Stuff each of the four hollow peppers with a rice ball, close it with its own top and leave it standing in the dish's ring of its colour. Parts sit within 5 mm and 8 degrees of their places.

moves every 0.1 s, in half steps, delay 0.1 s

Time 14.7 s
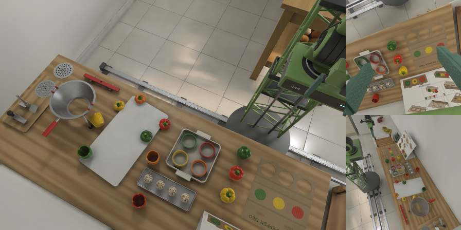C564 R613651333500600500584500447104e653498394

hold
B500501497
B500503489
B500506479
B500509468
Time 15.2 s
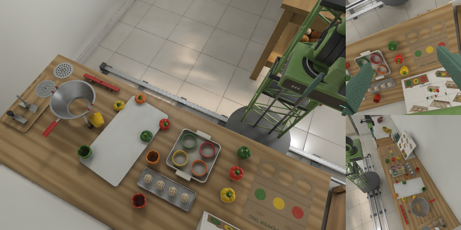C564 R612651334500600500583500444104e653498394

B499512458
B499515449
B499517441
B497519434
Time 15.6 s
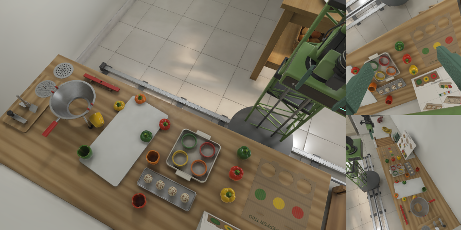C564 R606651340500600500573500432104e656498394

B496520429
B495522425
B493522422
B491522421
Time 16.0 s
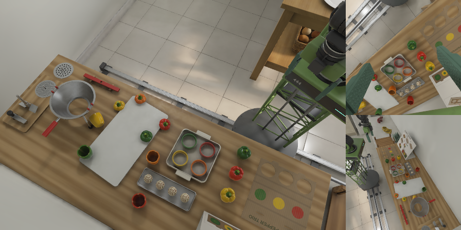C564 R599651353500600500556500417104e660499394

B490521422
B490520424
B490519428
B489517433
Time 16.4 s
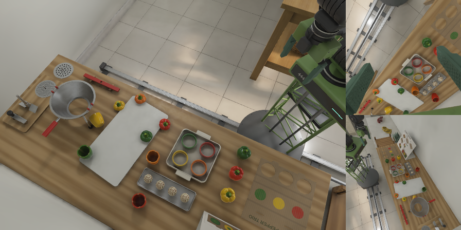C564 R598651369500600500535500406104e666498394

B489514439
B490511447
B491509456
B493507465
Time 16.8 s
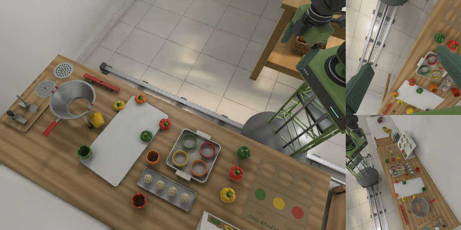C564 R599651382500600500519500402104e671498395

B495505475
B497502486
hold
hold
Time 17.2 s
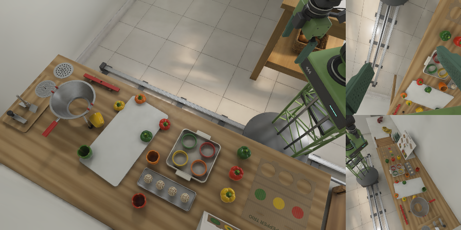C564 R600651386500600500514500401104e673498396

hold
hold
hold
hold
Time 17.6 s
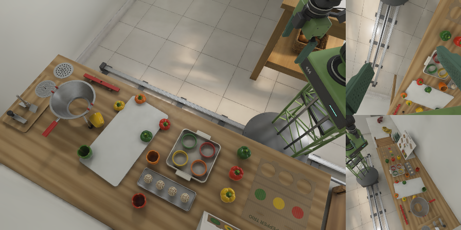C564 R600651385500600500515500401104e673498396

R491506499501498497500
R480512497502494495500
R462522494504488494500
R449530493506482492469
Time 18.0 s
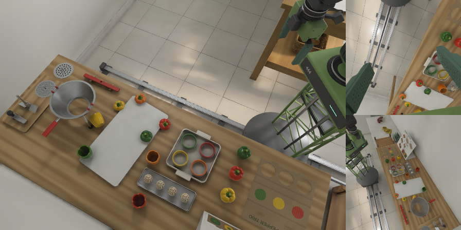C564 R596654385503600502519501402104e664499394

R432538493509474488500
R416546492510466488500
R409552488510462488500
R405552489511460490500
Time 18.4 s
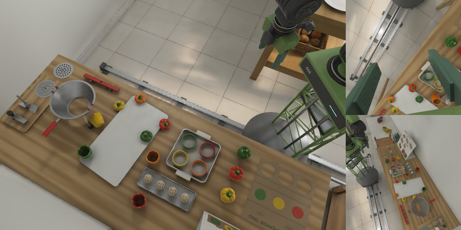C564 R579663383511599511542505410073e635505388

R399554490511458490500
R393556487512458492500
R391560486512456492500
R391560486512456492500
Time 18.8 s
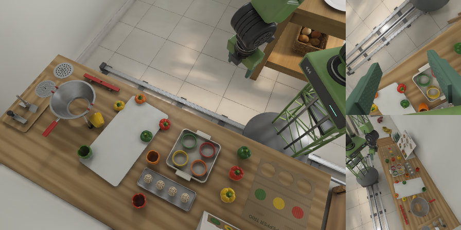C564 R556676380514596523570508429073e607517379

R389558487513458493500
R387558487511458494500
R387558487511458494500
R385558488513458495500
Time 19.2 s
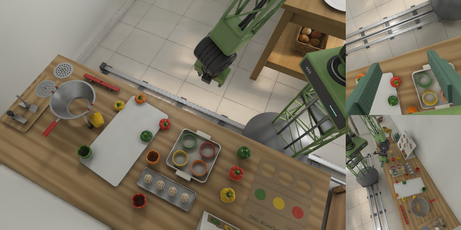C564 R531689378510593535589507455073e584532371

R385558488513458495500
R386558485511460496500
R385556486514462497500
R385556486514462497500
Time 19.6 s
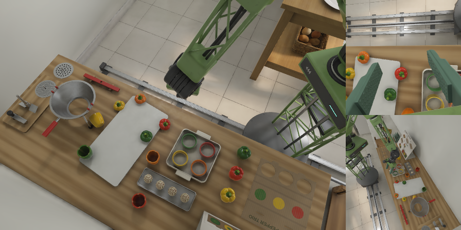C564 R506702375502589546599506484073e566549363

R385558486514462497500
R383556487515462499500
R384556484515464499500
R384556484515466501500
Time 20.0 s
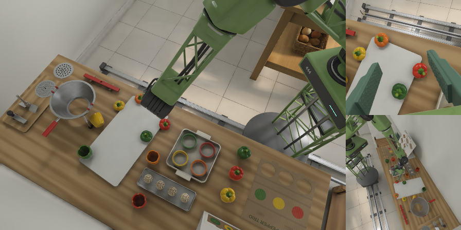C564 R481715371491583554599503513073e551568357

R382556485515468501500
R382554485515468501500
R382556485516468503500
R384554484517470505500
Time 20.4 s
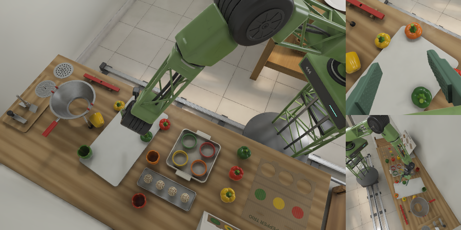C564 R455727368478577560593499536073e538588352

R383554482517474505500
R381554483515476505500
R384554484513478508500
R389550487510482511500
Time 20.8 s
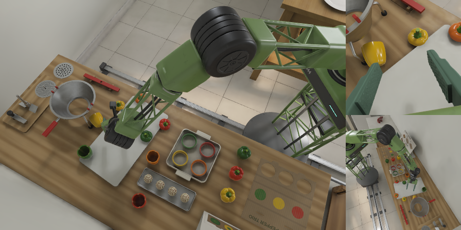C564 R430740365465569563586496551073e528612348

R408542486508488510500
R433530490503492509500
R462516494501496508500
R485502499
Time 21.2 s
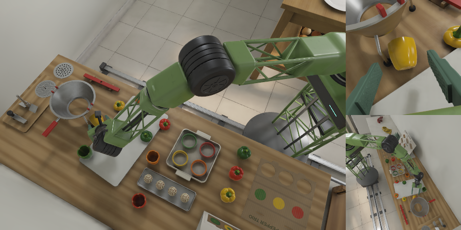C564 R415747362457564564583499556073e523628347

R496498499
hold
hold
hold
R500516506500500500493
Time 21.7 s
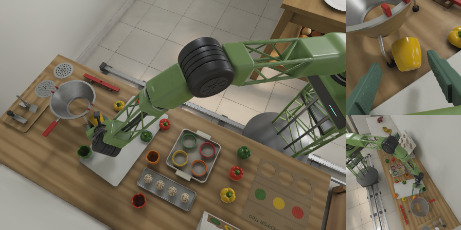C564 R414747362457564563582500557073e523628347

R498534513
R495546517
R497546516
R503536516
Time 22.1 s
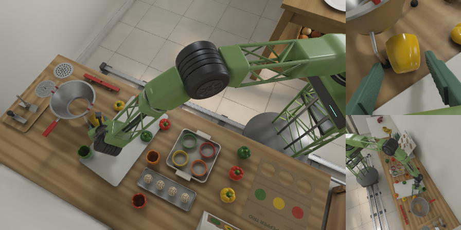C564 R414756365457564563582500557066e521635349

R509522514
R513508512
R515502512
R512500510
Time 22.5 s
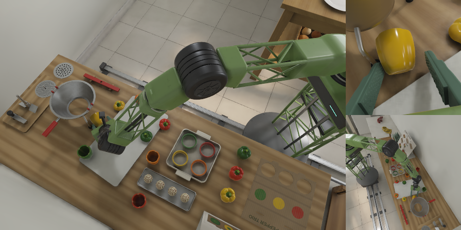C564 R416759368457564563582500557066e521634350

R507500508
R504502505
hold
hold
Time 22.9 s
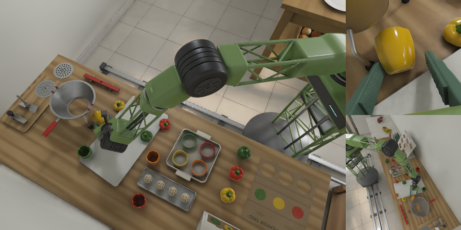C564 R418759369457564563582500557066e521633351

hold
R488504508503492501500
R476506517506486504500
R474508522503490503500
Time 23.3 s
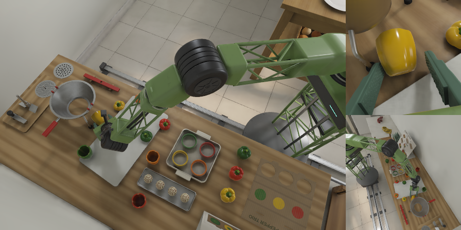C564 R415759371452562562579500561066e520635352

R480506520501496502500
R485502516
R490502512
R494502506
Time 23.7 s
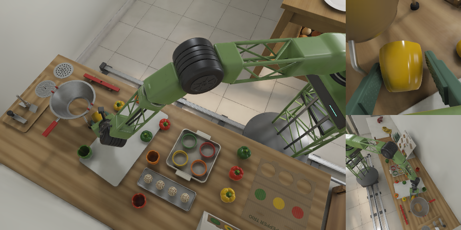C564 R411760375451562562578500562066e519637355

hold
hold
R500500500500500500488
hold
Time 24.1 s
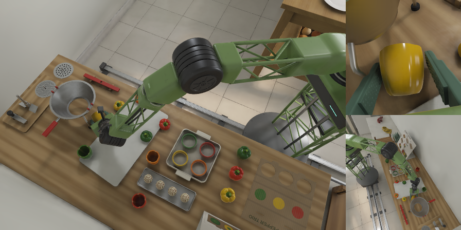C564 R411760375451562562578500562063e519637356

hold
hold
hold
hold
R503492497500500500496
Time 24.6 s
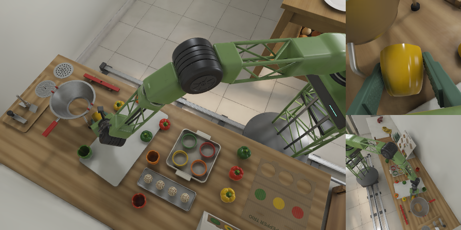C564 R411760375451562562578500562057e519637356

R508482493
R517474481
R528472466
R547474443
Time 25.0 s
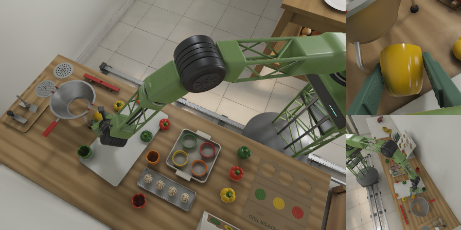C564 R415756371451562562578500562057e521631353

R564482424
R570492418
R568498423
R556504437
